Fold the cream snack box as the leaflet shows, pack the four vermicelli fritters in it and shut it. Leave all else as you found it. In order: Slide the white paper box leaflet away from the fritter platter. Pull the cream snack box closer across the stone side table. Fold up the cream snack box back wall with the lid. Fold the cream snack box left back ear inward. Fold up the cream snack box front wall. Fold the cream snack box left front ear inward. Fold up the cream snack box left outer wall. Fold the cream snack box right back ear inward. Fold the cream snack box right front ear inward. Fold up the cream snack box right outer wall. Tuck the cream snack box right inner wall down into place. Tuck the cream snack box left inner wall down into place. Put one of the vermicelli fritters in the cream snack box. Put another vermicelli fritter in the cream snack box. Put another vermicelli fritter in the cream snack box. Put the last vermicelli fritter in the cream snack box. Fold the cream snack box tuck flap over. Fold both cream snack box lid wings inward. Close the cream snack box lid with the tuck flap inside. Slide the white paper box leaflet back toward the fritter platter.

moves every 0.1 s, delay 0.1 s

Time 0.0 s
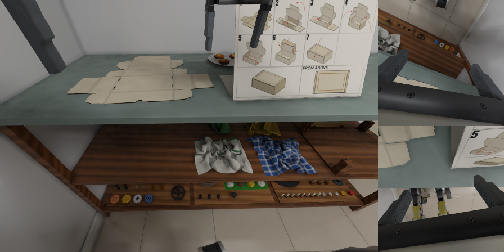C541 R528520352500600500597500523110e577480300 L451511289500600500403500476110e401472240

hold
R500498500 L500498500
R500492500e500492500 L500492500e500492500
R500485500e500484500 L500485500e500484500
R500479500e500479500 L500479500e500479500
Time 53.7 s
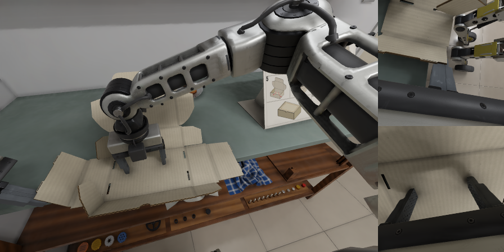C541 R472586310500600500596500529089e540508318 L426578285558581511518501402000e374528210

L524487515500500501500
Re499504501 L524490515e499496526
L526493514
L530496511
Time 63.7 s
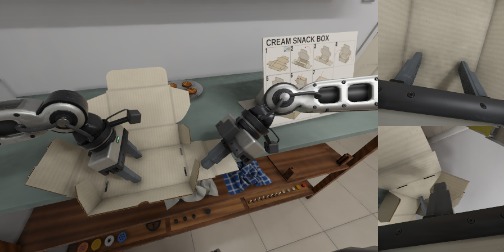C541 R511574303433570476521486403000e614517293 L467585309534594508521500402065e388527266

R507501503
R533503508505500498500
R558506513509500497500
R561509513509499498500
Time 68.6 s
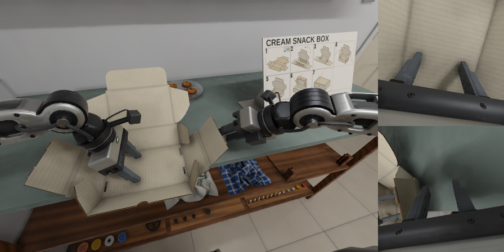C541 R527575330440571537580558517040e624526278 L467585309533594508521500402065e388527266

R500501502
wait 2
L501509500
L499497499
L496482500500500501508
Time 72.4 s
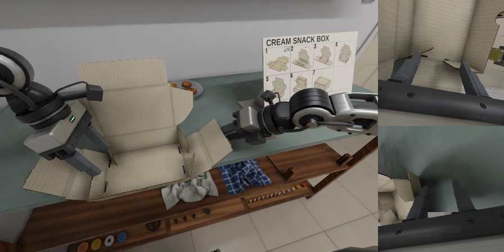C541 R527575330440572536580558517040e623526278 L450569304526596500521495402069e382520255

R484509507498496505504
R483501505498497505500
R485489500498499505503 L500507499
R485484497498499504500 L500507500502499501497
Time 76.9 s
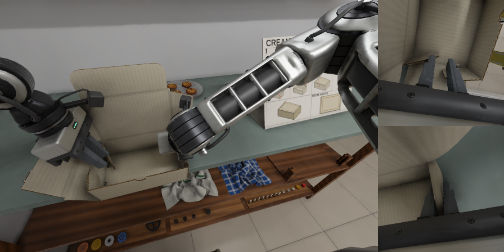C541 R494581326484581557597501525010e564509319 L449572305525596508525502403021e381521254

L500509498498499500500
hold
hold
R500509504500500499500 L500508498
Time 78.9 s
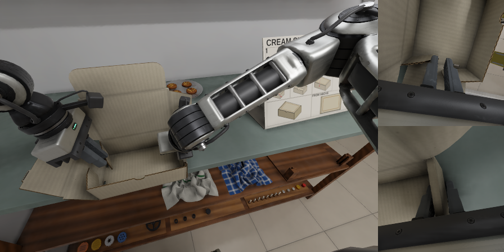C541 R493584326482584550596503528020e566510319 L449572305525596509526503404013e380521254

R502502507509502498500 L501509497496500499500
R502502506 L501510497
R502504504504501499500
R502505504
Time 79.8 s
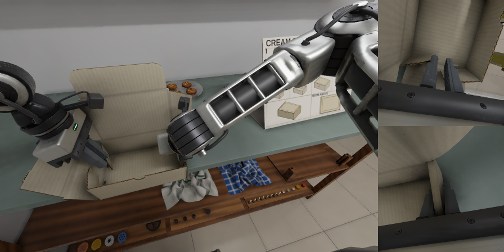C541 R493583327483580557596501527012e564510320 L449573305525596508527501404013e381522254

L489501500498478500500
L492497501499488500504
L495492501
L497489500499503500526
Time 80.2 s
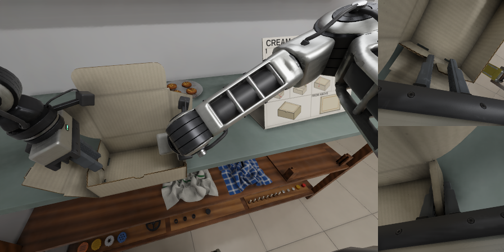C541 R493582327484580558596500527012e564510319 L446572304523597513552499415026e379521250

L495491499498517500500
L494496499498528499500
L496499499498521499500
L498500500499508499500
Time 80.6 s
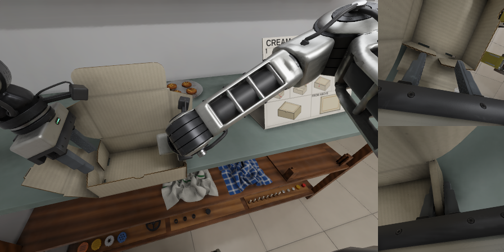C541 R493582327484580558596500527011e564510319 L444568303525597506532497405052e379521250

hold
L500501501
L501502501500501500500
L502505502498507500500e504498508
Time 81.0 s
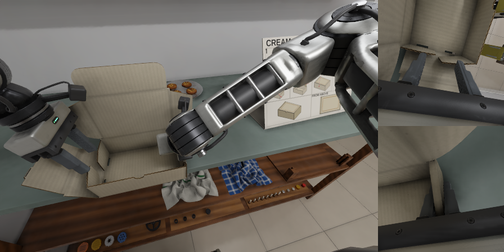C541 R493582327484580558596500527011e564510319 L443568303526596503526496403052e379522250

L503509504496512499500
L502509504497510499500
L501507502499503500500
L504508503500494501500
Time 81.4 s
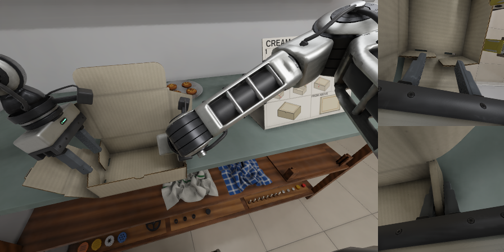C541 R493583328484580558596500527011e564510320 L444571304527596497513493401052e380522253

L508507505501489501494
L508508505503492501500
L506508503504496501490
L503509503504499501500
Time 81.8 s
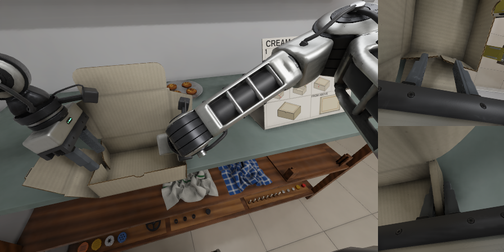C541 R493583327484580558596500527011e564510320 L447571306526596502523496403045e381522254

L502509501504500501500
hold
hold
hold
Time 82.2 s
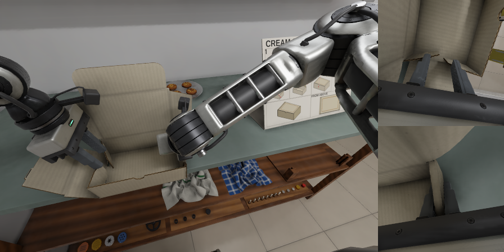C541 R493583328483580557596500527012e564510320 L447571307525596508524502403037e380522254

L500508501500500501500
hold
R502505503501501499507
R501503503501502499500
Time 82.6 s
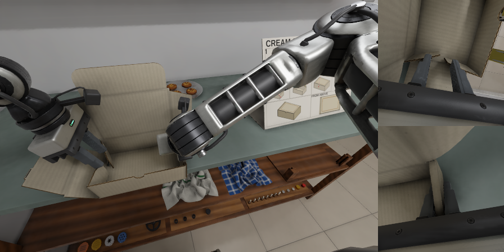C541 R493583327484580557596500527012e564510320 L447571307525596508524502403035e380522254

R499501504502502499508
R498501504502502499500 L500507499500500501500
R499501503 L500508499501500501500
R500502503 L499508499501499501500
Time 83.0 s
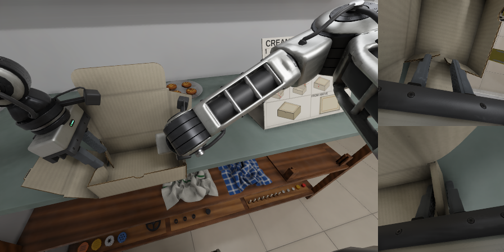C541 R493582328485580558597500525021e562509320 L447571307525596509524503403035e380522254

L499508499501499501500
hold
hold
R501501502499501499500
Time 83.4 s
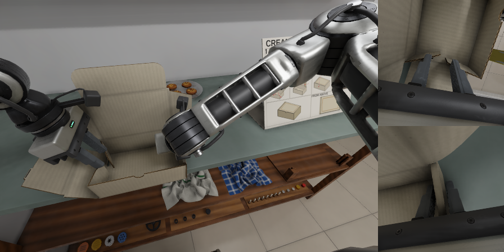C541 R492582328486580559597499525021e562510320 L447572307524596512524506403034e380522253

R502500502498501499486
hold
R501500502499500500500
hold
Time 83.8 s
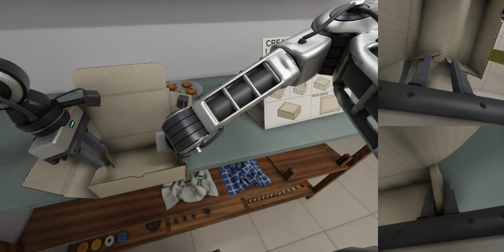C541 R493582328486581557597499524009e563509319 L447572307524596512524506403034e380522253

R501502501
R501508501
R501515501
R501520501
R501524501499500499505 L499508498499500500500
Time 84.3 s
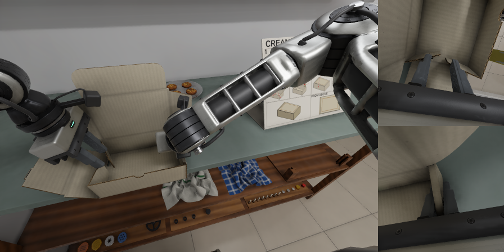C541 R493583329485580558597500524010e563510320 L447572307524596512524506403034e380522253

R501522501
R502521501
R502523502
R502525503
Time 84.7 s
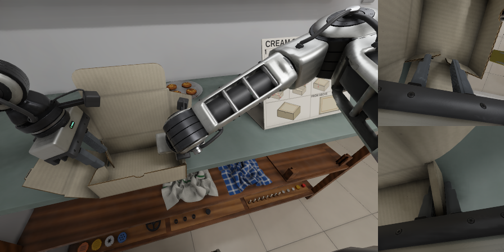C541 R493584328486582555597501525015e563511320 L447572307525596513525506403034e380522253

R502527503504501499497
R499502502500500500500 L499501502500500500500
hold
R498501504505500501500
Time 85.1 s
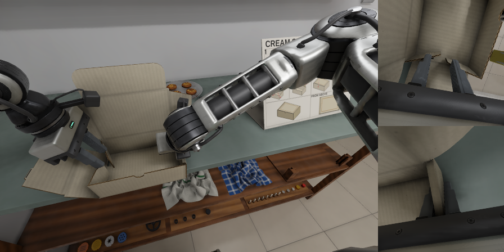C541 R493585327486586550597501525012e565511320 L447571307525596513524506403035e380522252

L500503499499500500500
R500503500503500500503
R500506500503500500500 L500504499
R501515501506500500496 L500506497499500501500
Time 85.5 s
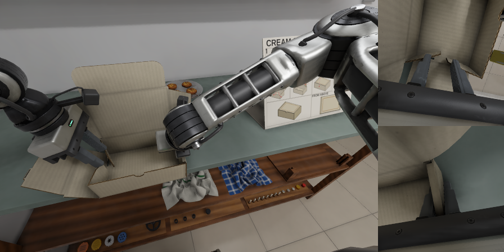C541 R493584328486584552597501525015e564511319 L447571307525596513524506403035e380522252

R502519500508500500500 L500508496
R503510499 L500509496
R503502497504500500500
R502501498
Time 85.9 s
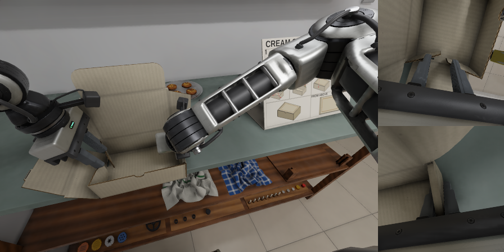C541 R492584329485582555597501525011e563511320 L447572307524596513524507403034e380522252

R501502499
hold
hold
R501504499502500500496 L494506494495499500500
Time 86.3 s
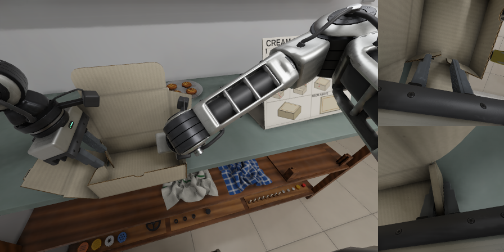C541 R493583328485580558597500525011e563510320 L447572307524596513524507403034e380522252

L489505492492499499500
L489501492493500500500
L492495494496500500500
R501504500 L493482496
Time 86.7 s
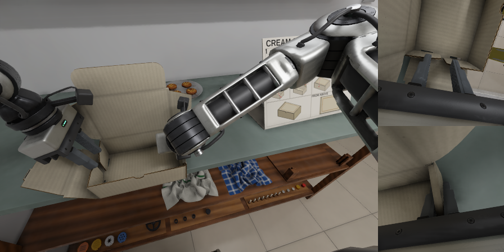C541 R493583328485580558597500525010e563511320 L444571305525596507525501403035e379522251

R501504501 L489468497500499497523
R500504505 L478458492501499491500
R499503510 L467454489503500486517
R498503516 L469469493506502488500
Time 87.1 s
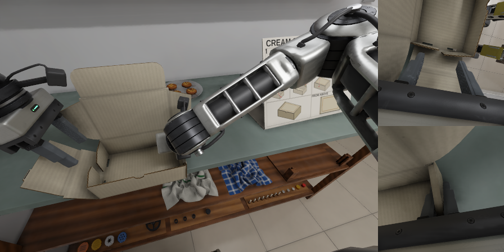C541 R493583329485580558597500525010e563511320 L438558303531595507526499403059e377520244

R497503519 L476489500508504494500
R497503523 L480500507510507499500
R496502527 L479502512512511502500
R496502530 L478503518515516504497
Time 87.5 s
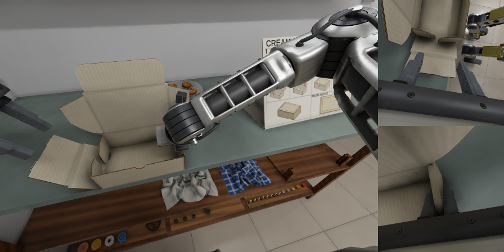C541 R491583336485580558597500525010e564511320 L427550302543589516519508402060e374522231

R495502532 L477504523518521507500e500500499
R494501535 L475506527522525511500
R493501537 L475507531526529515489
R494501532 L474510536529533520500
